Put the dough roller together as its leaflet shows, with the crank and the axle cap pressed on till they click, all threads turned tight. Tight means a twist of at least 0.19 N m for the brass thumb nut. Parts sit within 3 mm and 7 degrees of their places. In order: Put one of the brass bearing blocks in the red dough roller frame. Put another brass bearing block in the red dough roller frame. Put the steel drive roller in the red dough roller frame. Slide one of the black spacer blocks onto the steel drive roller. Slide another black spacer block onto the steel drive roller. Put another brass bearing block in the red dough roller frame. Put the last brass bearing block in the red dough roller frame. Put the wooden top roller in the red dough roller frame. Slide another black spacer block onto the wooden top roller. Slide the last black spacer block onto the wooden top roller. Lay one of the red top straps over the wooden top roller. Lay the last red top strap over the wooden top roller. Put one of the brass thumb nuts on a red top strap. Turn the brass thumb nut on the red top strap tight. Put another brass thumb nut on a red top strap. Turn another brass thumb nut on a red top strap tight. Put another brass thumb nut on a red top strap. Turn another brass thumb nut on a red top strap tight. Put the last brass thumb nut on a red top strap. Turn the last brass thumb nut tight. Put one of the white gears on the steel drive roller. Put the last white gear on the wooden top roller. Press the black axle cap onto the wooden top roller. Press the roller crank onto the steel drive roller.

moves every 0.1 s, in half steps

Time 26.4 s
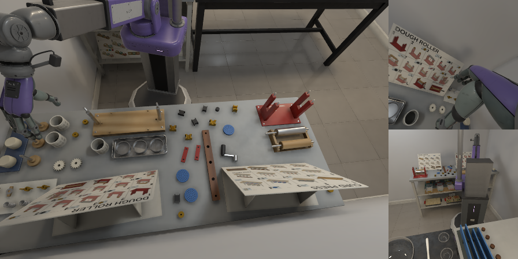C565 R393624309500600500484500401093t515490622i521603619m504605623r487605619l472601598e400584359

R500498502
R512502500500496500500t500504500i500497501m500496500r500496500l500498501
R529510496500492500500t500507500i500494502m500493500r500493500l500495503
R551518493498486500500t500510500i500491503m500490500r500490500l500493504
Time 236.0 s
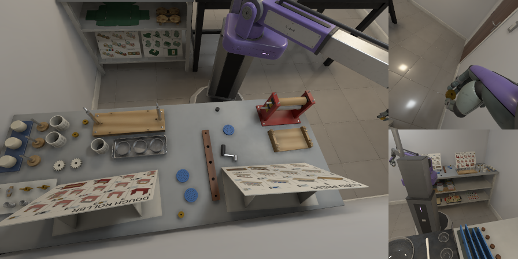C565 R727671351480598508598520497016t515530622i524561623m505561622r492529564l483531556e691617362

B513453499
B516446500
B518441500
Rt501518494i498488497m501492497 B519437499
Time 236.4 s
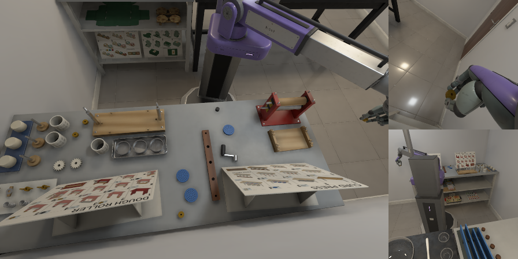C565 R700671347480598508598520497016t515530622i524561623m505561622r492529564l483531556e668617359

B519434499
B519433499
B519433499
Rt503520493i497490497 B519434500
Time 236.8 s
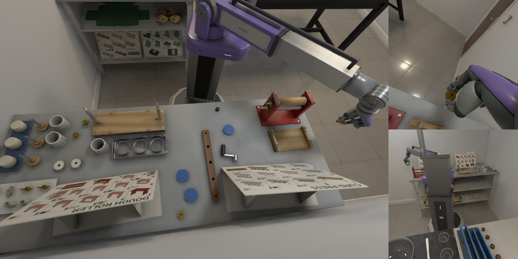C565 R670670343480598508598520497016t513529622i524560622m507561623r492529564l483531556e638618355

B518438500
B517441499
B516446499
B514453500
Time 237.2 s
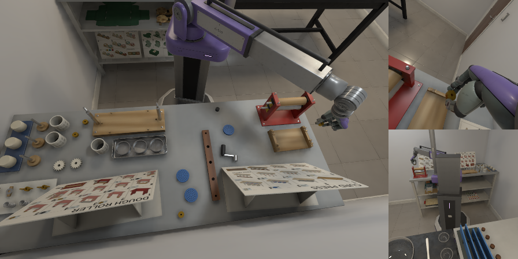C565 R645670340480598508598520497016t513529622i524560622m507561623r492529564l483531556e612618351

B511461500
Rt505520493 B509468500
B507477500
B504487500
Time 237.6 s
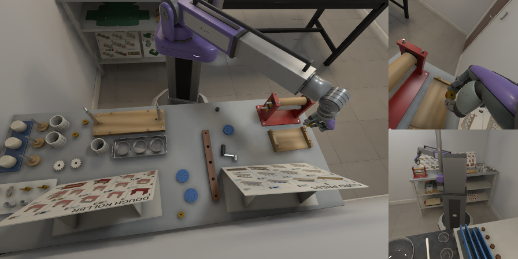C565 R632670338480598508598520497017t515529622i523560622m507561623r492529564l483531556e598618349

hold
hold
hold
hold
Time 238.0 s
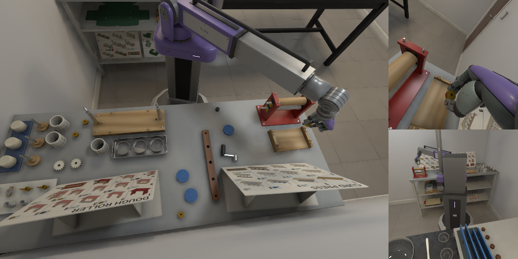C565 R632671338480598508598520497017t515529622i523560622m507561623r492529564l483531556e596618349

R504490519500490498500
R515482538501478494500
R524474558499468490500
R529468571500460488500
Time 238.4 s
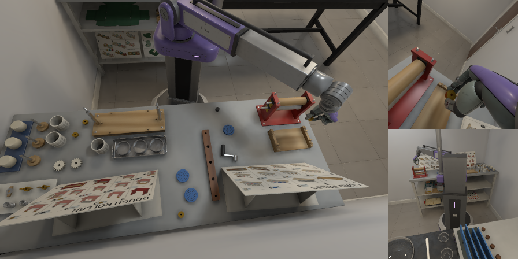C565 R635668345483598505598517510017t515529622i523560622m507561623r492529564l483531556e598616353

R535464585500452484500
R536464592500446482500
R531472587500450482500
R523482572500458484500
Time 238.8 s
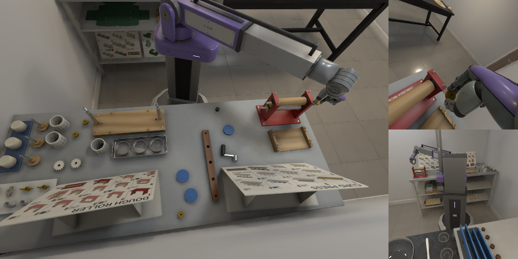C565 R644661364495600500588505547017t515529622i523560622m507561623r492529564l483531556e603612363

R515498553502472488500
R508508533503482492500
R504508517503490496500
hold
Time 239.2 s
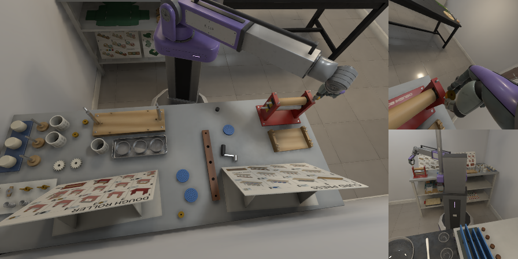C565 R646662370500600500582500557017t515529622i523560622m507561623r492529564l483531556e605614367

R498498502
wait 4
R496498499
hold
hold
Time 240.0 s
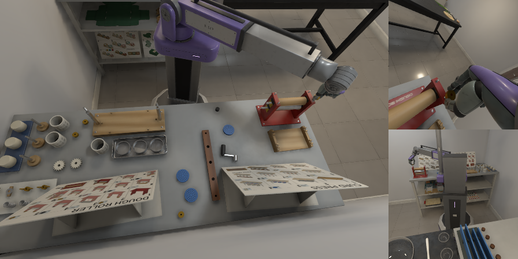C565 R646662370500600500582500557017t515529622i523560622m507561623r492529564l483531556e605614366

hold
R502504500498494500500
R504510501498490498500
R504512501500492498500
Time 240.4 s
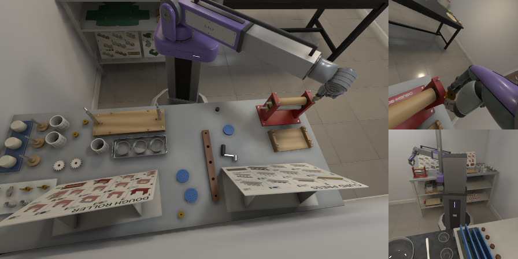C565 R647664370500600500579500561017t515529622i523560622m507561623r492529564l483531556e606615366

R500508500t502520492i499491497
R498506502
R498504502
R498504502
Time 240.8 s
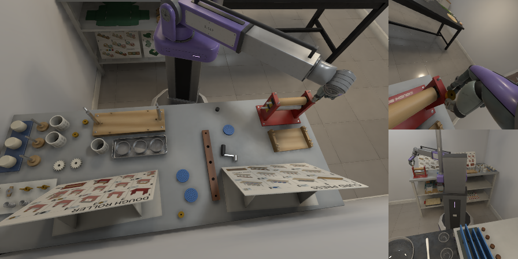C565 R647666370501600500579500561016t514529622i525560622m507561623r492529564l483531556e607617366

R498504500
R498502500
hold
hold
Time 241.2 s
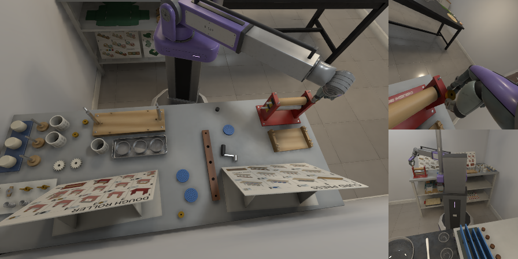C565 R647666370501600500579500561016t514529622i525560622m507561623r492529564l483531556e607618365

R498502502
R498504502500502500500t504520493m499492497
R500502500500514500500
R500500500500530500500
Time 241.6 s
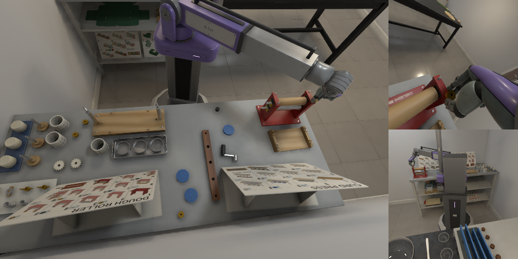C565 R647667370500600500583500556016t515529622i525560622m506560623r492529564l483531556e606618366

R500500500500554500500
R500500500500576500500
R498500500498598500500m500494498
R498500500498612500500
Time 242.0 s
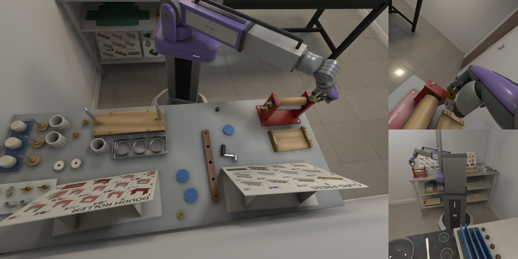C565 R647667370499600500600501500016t515529622i525560622m506561623r492529564l483531556e599619378

R498500500498616500500
R498500498498616500500
R498500498498618500500
R500500500498616500500
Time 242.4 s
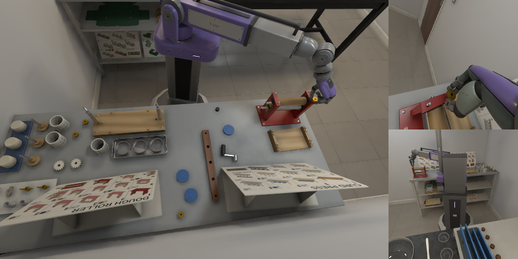C565 R647667369500600501568501426016t515529622i525560622m506561623r492529564l483531556e601619397

R498500500498618500500
R498500498498620500500
R498500498498618502500
R498500498498616502500
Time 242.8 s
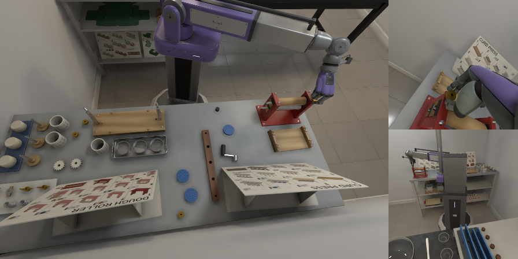C565 R647667369501600500491501400016t514529622i524559622m506561623r492529564l483531556e618618406

R498500498500618502500
R498498500500614502500
R498498500501598504500t506520493m500492497
R498498500502574502500
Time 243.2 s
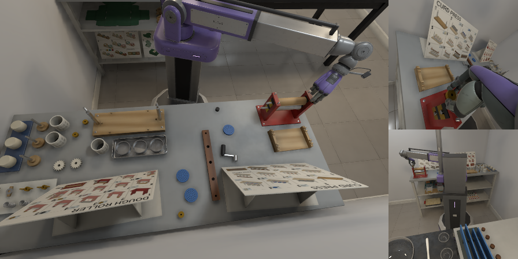C565 R646667369501600499426500433016t514529622i524560622m506561623r492529564l483531556e639618401

R498498498502542502500
hold
hold
R500498500500500500500
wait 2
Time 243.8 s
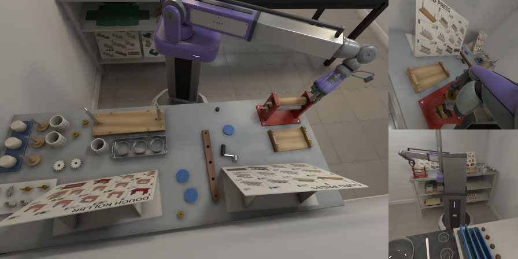C565 R646667369500600499418500443016t514530622i525560622m506561623r492529564l483531556e643618398

R500500498500492500500t503510497i499495499m500496498r500500499
R502500498500484500500t499500500i500499500m500499500r500499500
R502500498500466500500t500499500i500501500m500501500r499500500
R502500498502444500500r500500499
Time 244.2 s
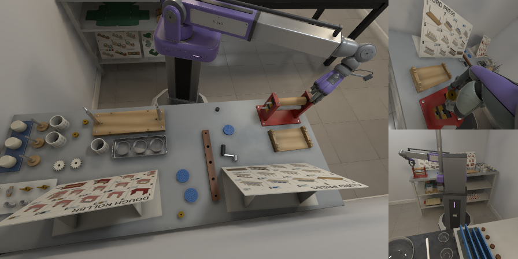C565 R647667369500600499425500433019t513528622i525561623m506563624r492529565l483531556e641618400

R500500500500416500500t501499499i500501500m500500499
R500498500500398500500t501499500i500501501m500500499r500500499
R498498502500388500500t501495500i500505500m500504499r500500501l500500501
R498498502500384498500i499509500m500507499r499501506l500500506
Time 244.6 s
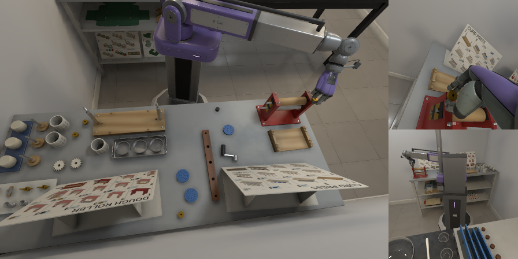C565 R647668369499600500484500401023t514526622i525563623m506565623r492529565l483531557e625619406

R495498503498384498500t501498500i499507500m500506500l500499507
R495496503498386498500t500501500m500502500l499501508
R496498501500386498500t500502500r500501503
R496498499500386498500r500501503l500501503
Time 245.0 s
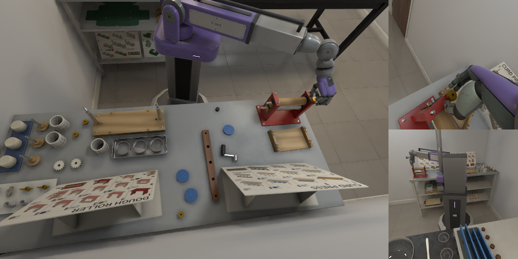C565 R647668370499600500562501421030t515525622i524569623m506570623r492530572l482531565e605619401

R496498499500384498500r500501503l500501502
R496496499502386498500r499501503l500501502
R496496497502386498500r499501503l500501502
R496496497502388498500l500501502
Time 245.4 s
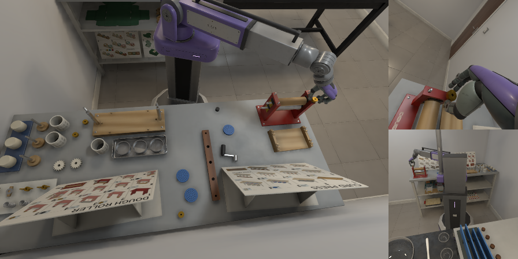C565 R647668370499600498600501491030t515525622i524570623m506570623r491531576l482532567e598619384

R496498499504404499500r500500502l500501502
R496498499504428499500
R496498499504458499500
R496498499502484500500l501500502
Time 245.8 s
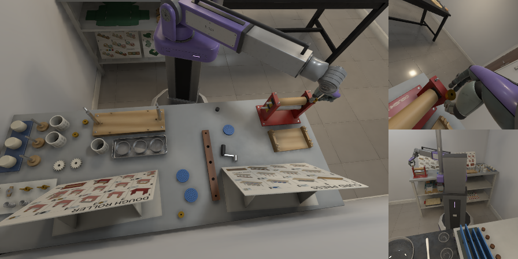C565 R647668370501600499591500543030t515525622i524570623m506570623r491531578l482533569e602619371

hold
Rl500500501
Rl500500501
R498498502500494500500t500503500i500497500m500497500
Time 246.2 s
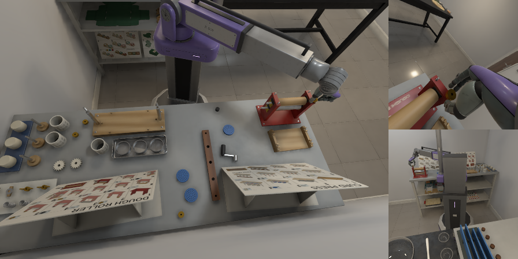C565 R647668370500600499590500544029t515525622i524570623m506570623r491532579l482533570e603619370

R498498502500484500500t500504500i500496500m500496500
R498498502500474500500t500504500i500495500m500496500
R498498500502472500500t500499500i500495500m500496500
R498498500502486500500t500502500i500499500m500499500r500500499
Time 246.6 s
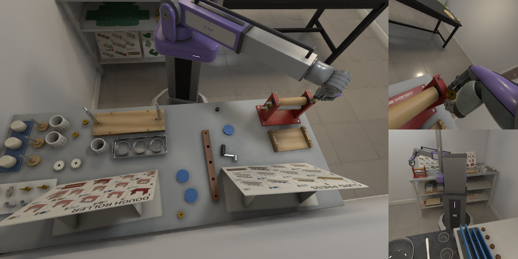C565 R646668370500600500581500558022t515527622i524564623m506565623r491532579l482532570e605619367

R500498500500516500500t501513496i499496499m500495498r500499496l501499498
R500498502500548500500t502525491i498489497m500489496l501499496
R499498504500576500500t503529487i498486495m500487494r500499496l502499496
R500498502500594500500t504531486i498486495m499487494r500499496l502499496
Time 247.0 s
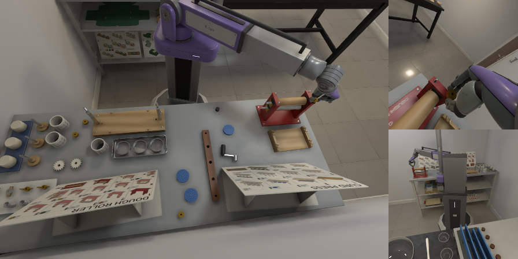C565 R647668370499600500597501523017t514530621i523561622m506563622r491531575l483531566e601619373

R500496500498606500500i498487496m499487494r500499496l501499496
R502496500498614498500t505530486r500499496l501499496
R502496500498614498500r500499496l501499496
R502496500498614498500t505528488i498489497m500488495r500499496l501500497
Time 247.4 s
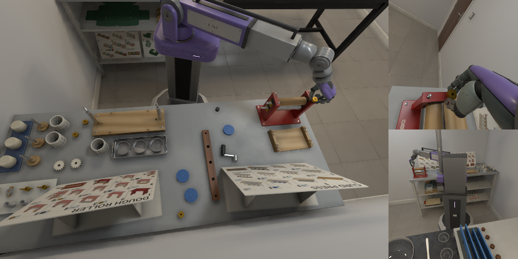C565 R647668370499600501585501447016t514531621i523561622m506563622r491529571l484530561e599619391

R502496498498616500500t505524490i498490497m500490496r500499496
R500496498496616499500t505521492i499492498m500492497r500499496l500501498
R500496498496616499500t505518493i499494498m500493497r500500496
R500496498498614500500t504516495i499495499m500494498r500500496l500501499
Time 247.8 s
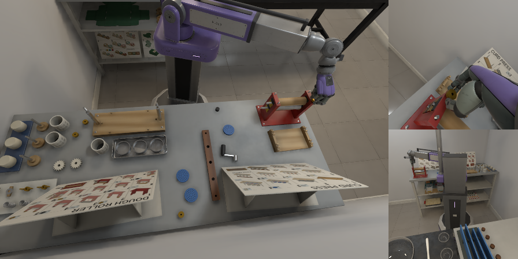C565 R647668370500600501528501404017t514531621i523562622m506563622r492528567l484531558e612619405

R501496496498614500500t504514496i499496499m499494498r500500496l500500499
R501496496498614502500t504517494i499494498m499493497
R499498496500616502500t504519493i499493498m500492497
R499496496500606502500t505520492i499492498r500501498
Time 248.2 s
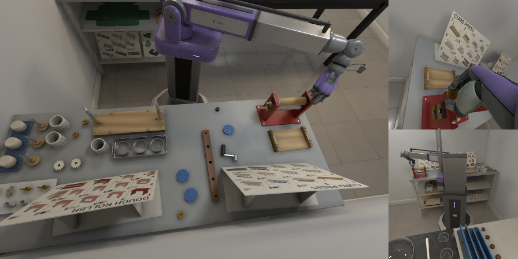C565 R647668369501600500442501419017t514530622i523562622m506563622r492528565l483531556e633619404

R499496496500586502500t505525489i499490497m500489495
R498496498500556502500t506526489i498489497m499488495
R498496498500526502500t506527489i498488497m499486494r500500498
hold
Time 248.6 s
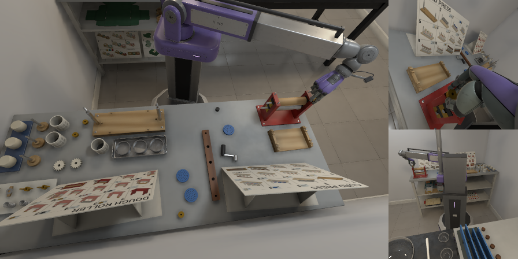C565 R647668370500600500418500443016t515531622i523562623m506563622r492529564l483531556e643619398

Rt505525490m500487495
Rt504521492i499490498m500490496
Rt503515495i499493498m500493497r500500499
R497496495500494498500t501505498i499498499m499498499
R497496495500484498500t500501500i500501500m499500500r499500500
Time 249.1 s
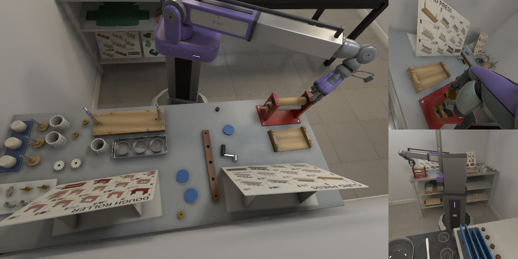C565 R646668369500600500420500440018t515529622i523562623m506563622r492529564l483531556e643619398

R497498495500464500500t500500499i500501500m500501500r499500500
R498498498500444500500t500501499i500502500m500502500r500500499
R498498500500418500500t501501499i500502500r500500499
R498498500498398500500t500499500i500504500m500503500
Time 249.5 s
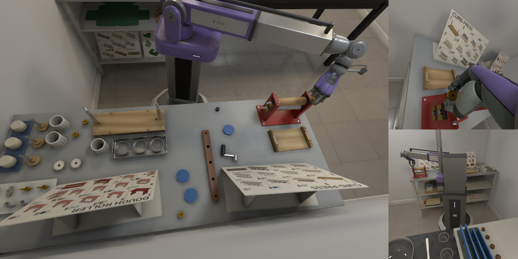C565 R647668369500600501456500410023t516527622i523564623m506565622r492529565l483531556e634618403

R498498502498388498500t499497500i500505500m500505500r500500503l500500503
R498496502498386498500r500501507l500500508
R498498502500384498500i500503500m501502500r500501505l500500506
R498498502500384498500t500501500r500500503l500501509
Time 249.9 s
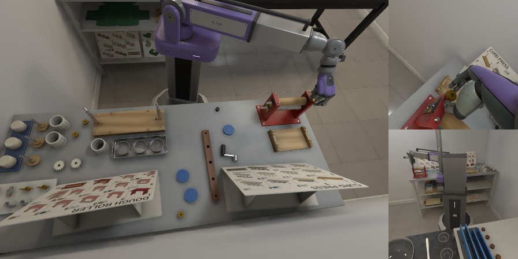C565 R647668369499600501535501406030t515525622i523569623m506570622r492530571l483530563e613619405

R498498502500384498500t500501500r499501503
R498496502501386496500r499501503l500501505
R498496502501386496500r500501503l500502504
R496496499501386496500r500501503l500501502
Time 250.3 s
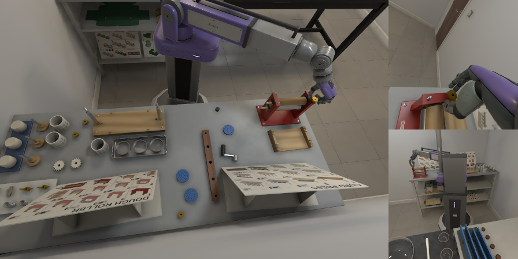C565 R647668370499600500588501453029t515525622i523569623m507569622r492531575l482531568e599619393

R496496499500386498500l500501502
R496496499502390498500l500501502
R498496500502406498500r500500501
R498498500504428499500
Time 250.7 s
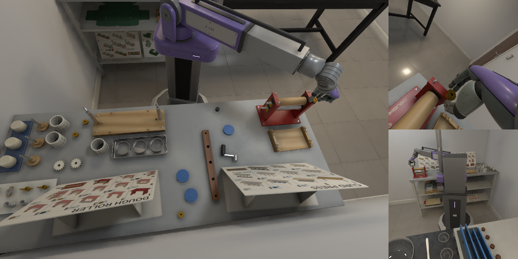C565 R647668370500600498595501532029t515525622i523569623m507569622r492531578l481533570e601618375

R498498502504460499500
R496498499502484498500
Rl501500500
hold
hold
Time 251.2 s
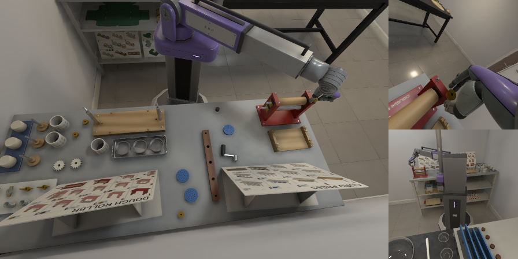C565 R647668370501600499590500544029t515525622i523569623m507569622r492531578l482533570e603619370

R498498502500488500500t500503500i500498500m500498500
R498498502500476500500t500505500i500496500m500496500
R498498500500472500500
R498498500500476500500t500499500i500496500m500496500
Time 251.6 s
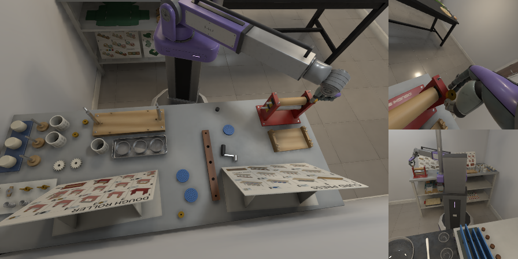C565 R646668370501600500583500555023t515528622i523566623m507566622r492531578l482533570e605619367

R500498502500500500500t500500499i500499500m500501500
R500498502500532500500t500509497i500498499m499498499r500500498l500500499
R500498502500564500500t502520493i499493498m499493497r500499496l501499496
R500498500500586500500t503530488i498487497m499487495r500499496
